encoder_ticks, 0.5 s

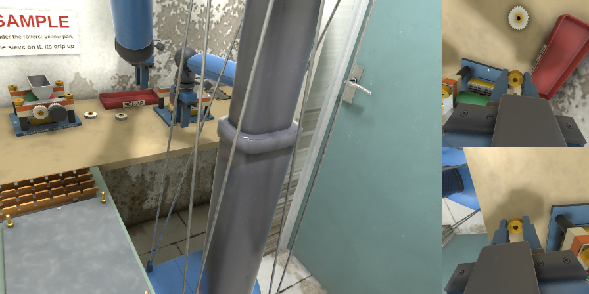R joints -34 -9 102 1 -94 -63, 329 -44 59, 0 1 -100, 99 12 0, 27. L joints -22 25 70 0 -96 121, 549 22 121, 0 1 -100, 99 14 0, 26. Torso joints 797. Base. Camera -563 411 572, 70 -50 -51, -52 -85 12
1657,1951,3214,2054,980,1337,27,1792,2337,2849,2045,955,3421,26,797,0,0,2048

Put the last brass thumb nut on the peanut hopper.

1746,1954,3249,2051,939,1041,0,1704,2410,2762,2046,973,3420,0,797,0,0,2048
